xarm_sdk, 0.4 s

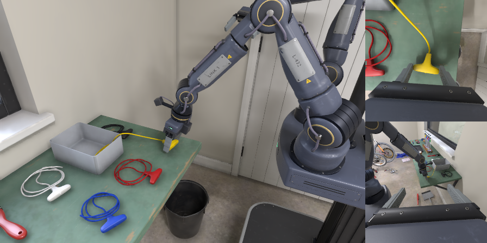R 414 -132 1210, 26 84 -47, 97 -24 10, 110. L 531 246 871, 25 1 -97, -5 -100 -2, 68. Camera 194 896 1402, 35 -78 -51, -91 -42 1
right.set_servo_cartesian([413.8, -132.1, 1209.9, 168.5, -61.1, 86.0])
right.set_gripper_position(850)
left.set_servo_cartesian([530.5, 245.5, 870.6, -178.9, -14.7, -3.0])
left.set_gripper_position(527)

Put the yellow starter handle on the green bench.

right.set_servo_cartesian([413.9, -132.2, 1209.8, 168.4, -61.1, 86.1])
left.set_servo_cartesian([531.3, 247.3, 855.9, -179.3, -15.1, -3.4])
left.set_gripper_position(666)
